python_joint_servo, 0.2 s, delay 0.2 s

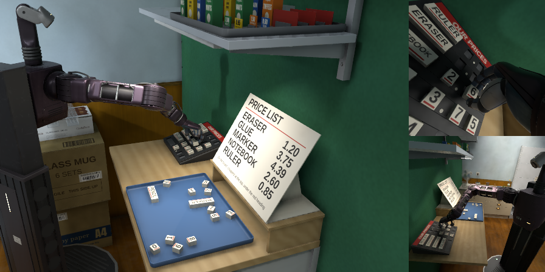R joints 85 72 -113 99 33 -64 92, 484 -449 74, -1 -19 -98, 75 -65 12, 21, tips 12 22 104, 20 56 105, 5 56 105, -8 35 48, -18 35 44. Torso joints 696. Base. Camera -801 -1221 758, 80 45 -40, 49 -87 1
arm.servo_j([1.477, 1.250, -1.977, 1.728, 0.574, -1.122, 1.598])
arm.gripper.move(0.021)
arm.move_thumb(0.012, 0.022, 0.104)
arm.move_index(0.020, 0.056, 0.105)
arm.move_middle(0.005, 0.056, 0.105)
arm.move_ring(-0.008, 0.035, 0.048)
arm.move_little(-0.018, 0.035, 0.044)
torso.move(0.696)
base.move(0.000, 0.000, 0.000)

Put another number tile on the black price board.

arm.servo_j([1.434, 1.266, -1.969, 1.729, 0.481, -1.056, 1.687])
arm.gripper.move(0.006)
arm.move_thumb(0.013, 0.036, 0.100)
arm.move_index(0.019, 0.049, 0.103)
arm.move_middle(0.005, 0.050, 0.103)
